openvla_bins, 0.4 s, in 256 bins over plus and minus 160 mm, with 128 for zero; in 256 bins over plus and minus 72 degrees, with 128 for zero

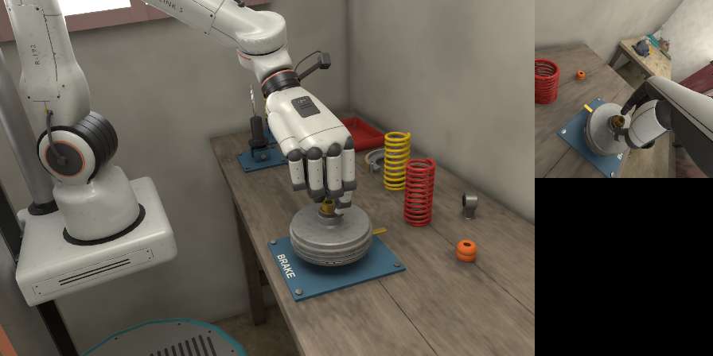R 103 36 718, 13 89 43, 45 33 -83, 19, tips 22 38 176, 22 95 178, 9 62 105, -14 57 94, -30 55 84. Base. Camera 497, -11 -88 -46

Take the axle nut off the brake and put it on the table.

128 127 128 136 195 163 36 128 128 128 128 128 128 128 128 128 128 128 128 128 128 128 128 128 128
